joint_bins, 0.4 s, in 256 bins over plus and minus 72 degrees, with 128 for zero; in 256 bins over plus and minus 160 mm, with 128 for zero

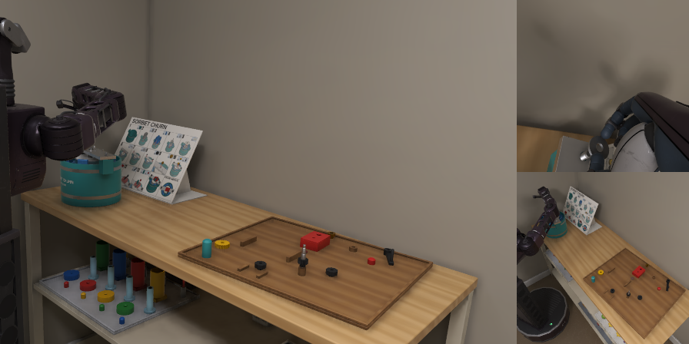R joints 101 -3 -94 55 86 -57 29, 611 158 213, 0 5 -100, 84 55 2, 11, tips 14 22 90, 15 53 92, 5 37 57, -8 34 51, -17 32 45. Torso joints 626. Base. Camera -1012 -938 547, 95 23 -22, 25 -97 7

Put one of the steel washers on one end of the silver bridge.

128 128 128 129 127 128 129 26 128 128 128 128 128 128 128 128 128 128 128 128 128 128 128 128 128 128 128
